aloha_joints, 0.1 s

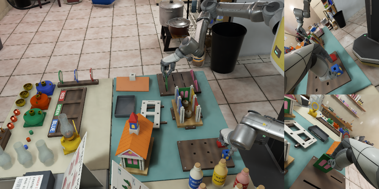R joints 61 63 -85 116 22 -60 91, 663 -228 112, 12 0 -99, 99 1 12, 0, tips 18 45 133, 18 58 135, 7 48 68, -11 46 61. L joints 26 79 -41 122 104 -56 -55, 460 322 78, 0 0 -100, 0 100 0, 22, tips 14 -24 134, 16 -77 135, 7 -47 80, -11 -44 71. Torso joints 710. Base. Camera 843 1014 1008, -2 -77 -64, -100 6 -5
[0.453, 1.380, -0.719, 2.129, 1.815, -0.973, -0.958, 0.22, 0.014, -0.024, 0.134, 0.016, -0.077, 0.135, 0.007, -0.047, 0.080, -0.011, -0.044, 0.071, 1.060, 1.098, -1.485, 2.019, 0.384, -1.043, 1.586, 0.00, 0.018, 0.045, 0.133, 0.018, 0.058, 0.135, 0.007, 0.048, 0.068, -0.011, 0.046, 0.061, 0.710, 0.000, 0.000, 0.000]

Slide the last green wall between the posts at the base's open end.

[0.453, 1.380, -0.719, 2.129, 1.814, -0.973, -0.958, 0.22, 0.015, -0.024, 0.135, 0.017, -0.077, 0.135, 0.007, -0.047, 0.080, -0.011, -0.044, 0.071, 1.119, 1.153, -1.500, 2.052, 0.443, -0.949, 1.500, 0.00, 0.023, 0.083, 0.111, 0.027, 0.015, 0.107, 0.007, 0.048, 0.068, -0.011, 0.046, 0.060, 0.710, 0.000, 0.000, 0.000]
